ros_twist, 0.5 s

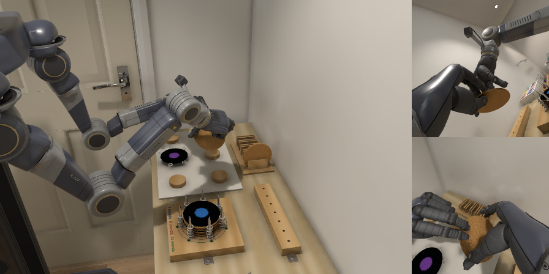R 541 77 188, -11 54 -83, 98 20 1, 96, tips 15 -13 122, 23 105 125, 6 106 126, -10 40 66, -21 39 59. L 519 106 198, 42 -82 -39, 0 43 -90, 1, tips 15 -39 124, 23 -55 125, 6 -54 125, -10 -43 56, -22 -42 51. Base. Camera 402 -830 704, 12 86 -50, 99 -15 -3

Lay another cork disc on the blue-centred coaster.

right_twist: {linear: {x: -0.001, y: 0.003, z: -0.004}, angular: {x: 0.00, y: 0.00, z: 0.00}}
right_gripper: {position: 0.088}
right_thumb: {thumb_x: 0.000, thumb_y: 0.018, thumb_z: 0.004}
right_index: {index_x: 0.000, index_y: -0.010, index_z: 0.002}
right_middle: {middle_x: 0.000, middle_y: -0.008, middle_z: 0.000}
right_ring: {ring_x: 0.000, ring_y: 0.000, ring_z: 0.000}
right_little: {little_x: 0.000, little_y: 0.000, little_z: 0.000}
left_twist: {linear: {x: 0.000, y: 0.000, z: 0.000}, angular: {x: 0.00, y: 0.00, z: 0.00}}
left_gripper: {position: 0.000}
left_thumb: {thumb_x: 0.000, thumb_y: 0.000, thumb_z: 0.000}
left_index: {index_x: 0.000, index_y: 0.000, index_z: 0.000}
left_middle: {middle_x: 0.000, middle_y: 0.000, middle_z: 0.000}
left_ring: {ring_x: 0.000, ring_y: 0.000, ring_z: 0.000}
left_little: {little_x: 0.000, little_y: 0.000, little_z: 0.000}
cmd_vel: {linear: {x: 0.000, y: 0.000}, angular: {z: 0.000}}
